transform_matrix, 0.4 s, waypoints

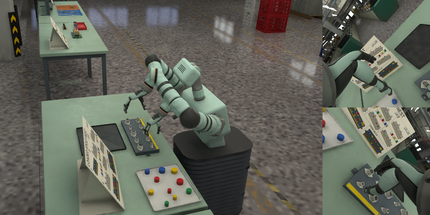R 406 65 112, 0 -4 -100, 100 7 0, 50, tips 13 8 105, 18 70 105, 3 71 105. L 523 123 302, 0 0 -100, -100 0 0, 81, tips 13 10 103, 18 -89 104, 3 -90 105. Base. Camera 909 1563 1056, -31 -84 -44, -95 32 4
right matrix: -0.073 0.997 0.001 0.406 0.997 0.073 -0.040 0.065 -0.040 -0.002 -0.999 0.112; gripper: 0.050; thumb: 0.013 0.008 0.105; index: 0.018 0.070 0.105; middle: 0.003 0.071 0.105
left matrix: 0.000 -1.000 -0.003 0.523 -1.000 0.000 0.000 0.123 0.000 0.003 -1.000 0.302; gripper: 0.081; thumb: 0.013 0.010 0.103; index: 0.018 -0.089 0.104; middle: 0.003 -0.090 0.105
base: 0.000 0.000 0.000

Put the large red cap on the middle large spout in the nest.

right matrix: -0.073 0.997 0.001 0.407 0.997 0.073 -0.040 0.063 -0.040 -0.002 -0.999 0.112; middle: 0.003 0.070 0.105
left matrix: 0.000 -1.000 -0.003 0.523 -1.000 0.000 0.001 0.120 -0.001 0.003 -1.000 0.302
base: -0.002 0.012 0.047
